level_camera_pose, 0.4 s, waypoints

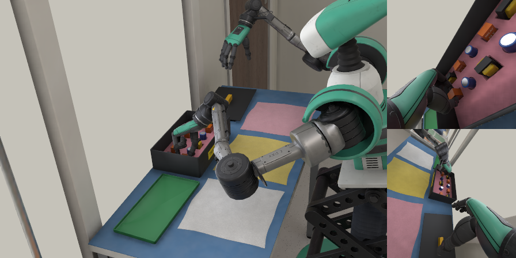R 129 627 1628, 0 100 0, -74 0 -68, 96, tips 15 -12 123, 21 106 124, 4 106 125, -13 107 122, -28 104 102. L -98 800 1240, -15 93 -34, 93 1 -38, 8, tips 16 -30 124, 16 -61 125, 6 -45 63, -10 -43 56, -22 -42 51. Base. Camera 849, -4 49 87, 100 8 0
R532657657500600500426500432096t500500500i500500500m500500500r500500500l500500500 L476700560485593466593501462008t500500500i500500500m500500500r500500500l500500500 B500500500

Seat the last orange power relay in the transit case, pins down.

L475702560485593466593501462000t501487496i502512496m500501501
